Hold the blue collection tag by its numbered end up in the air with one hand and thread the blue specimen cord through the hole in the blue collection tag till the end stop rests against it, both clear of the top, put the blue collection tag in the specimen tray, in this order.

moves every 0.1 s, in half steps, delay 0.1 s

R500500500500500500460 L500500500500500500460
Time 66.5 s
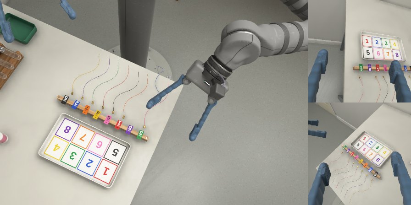C570 R452629335535569437410505456124e359618403 L526667294449568447418481555124e635640360

R502502499501498496460 L504504501500500500460
R503508501501496489460 L511512501500498500460
R506516500502490476500 L528528501499498503500
R511526501502484463500 L542546500499496503460
R515534501503476448460 L561562500498494505460
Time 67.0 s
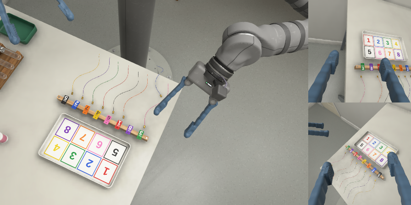C570 R453630335542567439412512454098e358621406 L529669294449567446418481554084e637638362

R516540503503472435460 L570574501498492505460
R516542503500470428460 L575578508496492508460
R516542503499472424463 L570580518496494508460
R515542501498472422500 L559578537497496510468
R513542500498474422500 L547574556498496511500
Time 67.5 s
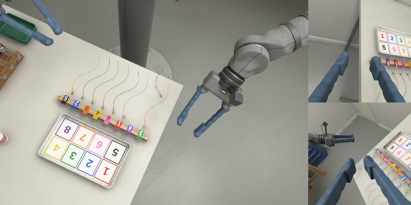C570 R457639336581536454442551437018e357644429 L544686296449563442416478550039e644610371

R512542498499480424500 L538568572496496514500
R514540497501490430500 L529564585496496514500
R518536496509504440500 L521558592497498516500
R523532494518520454500 L514550597498500518500
R526528491527536461500 L509542600498504520500
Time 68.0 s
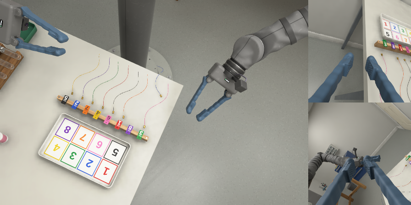C570 R459647335591497459473571435018e367666436 L550698310445557439417471548026e645607374

R530526490533546461500 L502532605498508520500
R528528490535550460500 L499524606499510522500
R522534490536548458500 L495520608499510522500
R514548493541540465500 L493518608499512522500
R504568492547532471500 L491518609499512522500
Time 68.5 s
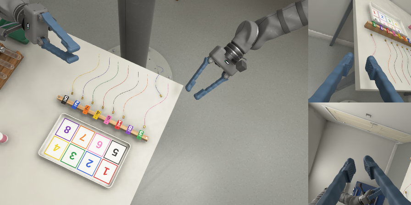C570 R465653333572487432480590462018e372672446 L551704332435548441424461552026e646608377

R489590493555526481500 L489520601498512520500
R478610493561524487500 L486522594502510518500
R474622492563524491500 L481528579505508513500
R472626493563526493500 L476534565507508508500
R475626494561530494500 L470538553508506506500
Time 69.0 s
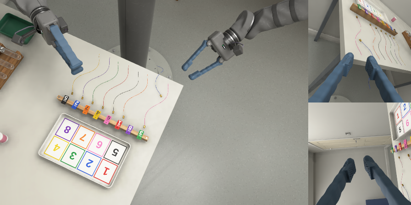C570 R463675331555510417491599506018e362657437 L548709352425539447434451557026e646617377

R477622495559532492500 L466542548510506503500
R483616495551530493500 L465542546511506502500
R487608492540526494500 L464544544513506502500
R494594489527520497500e524536479 L468540541513506502500
R498580488 L471538538511506501500
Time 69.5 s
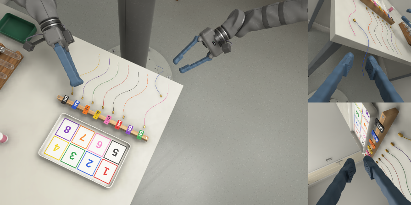C570 R459696330541535416500593538018e364660433 L542717361422541452437446556026e646626377

R504560488506506500500 L477530531508504499500
R503544490 L483522523506504500500
R502526493 L488514515
hold
hold
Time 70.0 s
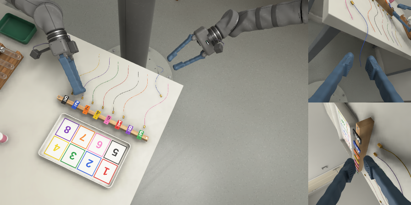C570 R459707328538538416502591542018e368666431 L538722366421543456439443555026e645634378

hold
hold
R501502496 L495504498502498499500
R501504491 L489506493504494501500
R500508483500502500500 L479512488505490502500
R500510477 L472514486507488502500
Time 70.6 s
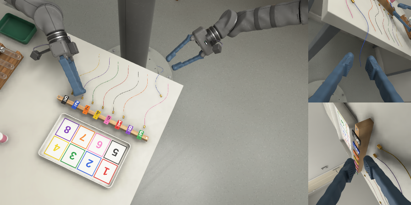C570 R459708327538538416502591542018e368666430 L537723366422544456438442553026e644635378

R500512475 L469516485507488502500
R500512475 L472516486504490501500
R499510479 L476514487
R500506481 L481512488
R499504485 L486508490
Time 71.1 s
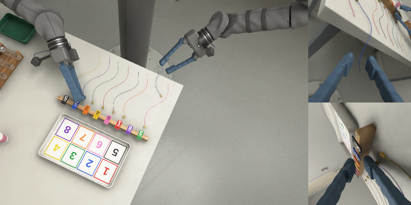C570 R459710322537538415502591542018e370668427 L531726363424544452435439547026e642643378

R499502490 L489506493
hold
R501500497
hold
hold
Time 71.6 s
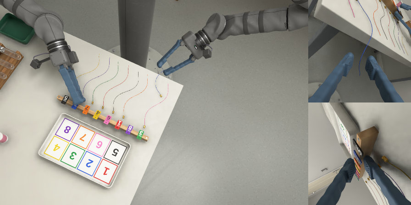C570 R459710320537538415502591542018e370668426 L529727362424544452435440546026e641645378

hold
R500500500500500500482 L500500500500500500474
hold
hold
hold
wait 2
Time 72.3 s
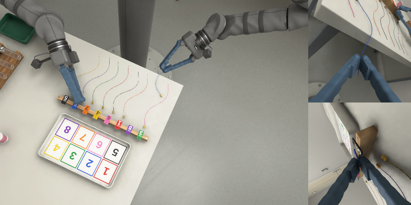C570 R460710321537538415502591542001e371669426 L529727362424544452435440546000e641645378

hold
hold
hold
hold
hold
